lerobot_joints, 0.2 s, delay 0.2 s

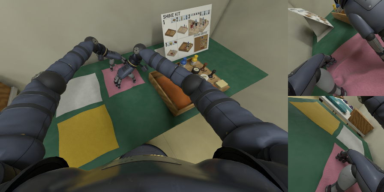R joints 64 3 -64 57 90 -79 -67, 542 87 14, 0 2 -100, -37 93 2, 88, tips 15 -5 123, 21 98 125, 4 98 125, -13 99 122, -28 99 105. L joints 72 21 -68 40 99 -64 -60, 699 149 14, 1 -1 -100, -37 93 -1, 88, tips 15 5 125, 21 -98 126, 4 -99 125, -12 -97 122, -28 -97 106. Torso joints 628. Base. Head -3 57. Camera 119 -4 525, 54 -3 -84, -5 -100 0
{"right_j1.pos": 64.3, "right_j2.pos": 2.6, "right_j3.pos": -63.7, "right_j4.pos": 56.9, "right_j5.pos": 89.7, "right_j6.pos": -78.9, "right_j7.pos": -67.3, "right_grip.pos": 91, "right_thumb_x.pos": 15.1, "right_thumb_y.pos": -4.6, "right_thumb_z.pos": 123.4, "right_index_x.pos": 20.8, "right_index_y.pos": 97.8, "right_index_z.pos": 125.2, "right_middle_x.pos": 3.8, "right_middle_y.pos": 98.2, "right_middle_z.pos": 125.0, "right_ring_x.pos": -12.7, "right_ring_y.pos": 98.9, "right_ring_z.pos": 122.0, "right_little_x.pos": -27.9, "right_little_y.pos": 99.0, "right_little_z.pos": 105.2, "left_j1.pos": 71.6, "left_j2.pos": 20.7, "left_j3.pos": -67.9, "left_j4.pos": 39.8, "left_j5.pos": 99.5, "left_j6.pos": -64.4, "left_j7.pos": -60.0, "left_grip.pos": 92, "left_thumb_x.pos": 15.0, "left_thumb_y.pos": 4.9, "left_thumb_z.pos": 124.6, "left_index_x.pos": 21.3, "left_index_y.pos": -98.2, "left_index_z.pos": 125.9, "left_middle_x.pos": 4.1, "left_middle_y.pos": -98.5, "left_middle_z.pos": 125.3, "left_ring_x.pos": -12.5, "left_ring_y.pos": -96.8, "left_ring_z.pos": 121.6, "left_little_x.pos": -27.8, "left_little_y.pos": -97.5, "left_little_z.pos": 105.9, "t1.pos": 627.8, "forward.pos": 0.0, "left.pos": 0.0, "turn_left.pos": 0.0, "pan.pos": -2.9, "tilt.pos": 57.4}

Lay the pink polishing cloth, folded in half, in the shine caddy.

{"right_j1.pos": 64.2, "right_j2.pos": 2.5, "right_j3.pos": -63.6, "right_j4.pos": 56.3, "right_j5.pos": 89.9, "right_j6.pos": -78.9, "right_j7.pos": -67.7, "right_grip.pos": 85, "right_thumb_x.pos": 15.5, "right_thumb_y.pos": 0.3, "right_thumb_z.pos": 124.7, "right_index_x.pos": 20.9, "right_index_y.pos": 97.1, "right_index_z.pos": 125.2, "right_middle_x.pos": 3.8, "right_middle_y.pos": 96.5, "right_middle_z.pos": 125.0, "right_ring_x.pos": -12.7, "right_ring_y.pos": 96.5, "right_ring_z.pos": 122.0, "right_little_x.pos": -27.7, "right_little_y.pos": 96.6, "right_little_z.pos": 106.6, "left_j1.pos": 71.6, "left_j2.pos": 20.1, "left_j3.pos": -67.9, "left_j4.pos": 38.7, "left_j5.pos": 99.5, "left_j6.pos": -64.6, "left_j7.pos": -60.6, "left_grip.pos": 49, "left_thumb_x.pos": 15.8, "left_thumb_y.pos": -23.9, "left_thumb_z.pos": 124.6, "left_index_x.pos": 20.4, "left_index_y.pos": -83.3, "left_index_z.pos": 127.0, "left_middle_x.pos": 4.1, "left_middle_y.pos": -89.0, "left_middle_z.pos": 125.3, "left_ring_x.pos": -12.5, "left_ring_y.pos": -92.2, "left_ring_z.pos": 121.6, "left_little_x.pos": -27.8, "left_little_y.pos": -93.1, "left_little_z.pos": 107.8, "t1.pos": 627.6, "forward.pos": 0.0, "left.pos": 0.0, "turn_left.pos": 0.0, "pan.pos": -3.1, "tilt.pos": 57.3}
